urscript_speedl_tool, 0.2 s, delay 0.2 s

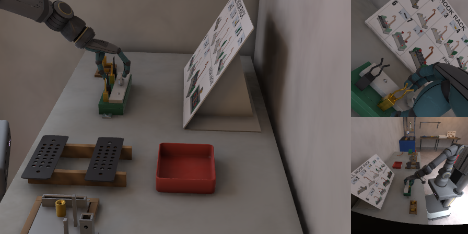R -155 540 1392, 21 98 -1, 98 -21 -4, 43, tips 13 12 104, 20 67 105, 5 67 105. Base. Camera 602, 1 43 90, 100 -3 0

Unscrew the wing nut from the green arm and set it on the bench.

speedl(in_tool([-0.029, 0.036, 0.006, 0.35, 0.01, 0.01]), a=5)
rq_move(155)
set_thumb([0.000, 0.000, 0.000])
set_index([0.000, -0.002, 0.000])
set_middle([0.000, -0.003, 0.000])
set_base([0.000, 0.000, 0.00])
